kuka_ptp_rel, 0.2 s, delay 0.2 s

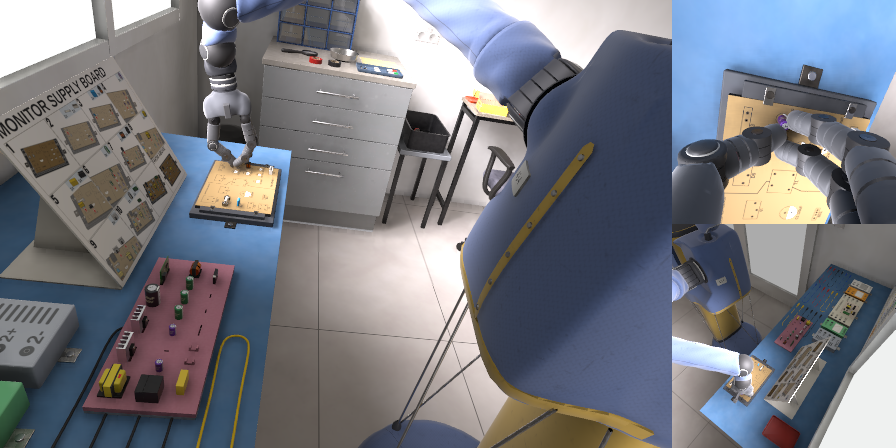R joints 122 45 -135 102 -73 25 -59, 710 -398 47, -20 -1 -98, -93 -31 19, 0, tips 0 -9 175, 15 12 178, -15 1 174. Torso joints 578. Camera 427 577 531, 0 -84 -53, -98 -11 17

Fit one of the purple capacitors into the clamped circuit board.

PTP_REL {A1 0.52, A2 0.06, A3 0.15, A4 0.19, A5 -0.42, A6 0.35, A7 -0.30}
SET_thumb({thumb_x 0.0, thumb_y -1.3, thumb_z -0.1})
SET_index({index_x 0.0, index_y 1.0, index_z 0.0})
SET_middle({middle_x 0.0, middle_y 1.1, middle_z 0.1})
